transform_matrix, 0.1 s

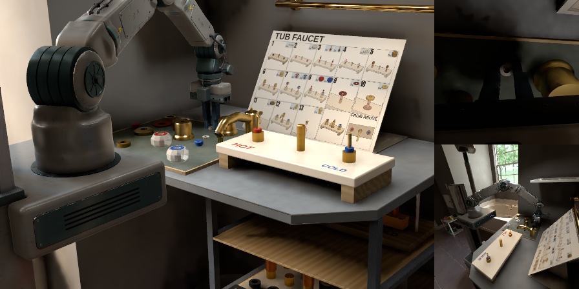R 672 238 23, 0 1 -100, 17 -99 -1, 17. Base. Camera -557 -961 496, 69 66 -30, 68 -73 -4
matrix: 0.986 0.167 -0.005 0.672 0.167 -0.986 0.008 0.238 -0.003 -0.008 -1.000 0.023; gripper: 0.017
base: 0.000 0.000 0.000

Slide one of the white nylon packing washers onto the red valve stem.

matrix: 0.986 0.167 -0.004 0.671 0.167 -0.986 0.008 0.237 -0.003 -0.008 -1.000 0.030; gripper: 0.000
